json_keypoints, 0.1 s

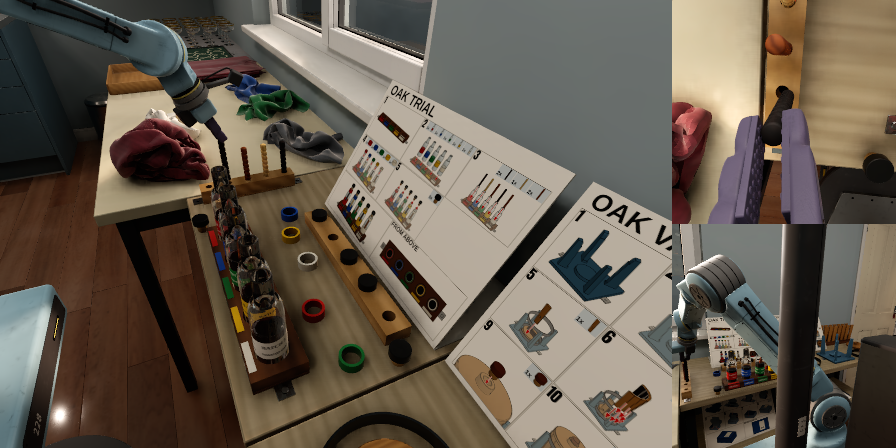R 541 329 157, 41 11 -91, 26 -96 1, 11. Base. Camera 459 -444 477, 33 73 -60, 91 -41 1
{"arm": {"points": [491.7, 316.6, 265.2, 536.9, 344.6, 156.5, 545.1, 314.3, 156.6]}, "base": [0.0, 0.0, 0.000]}

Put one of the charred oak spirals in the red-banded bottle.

{"arm": {"points": [485.9, 286.8, 303.7, 532.7, 306.7, 194.5, 537.1, 287.2, 194.7]}, "base": [0.0, -0.2, 0.000]}
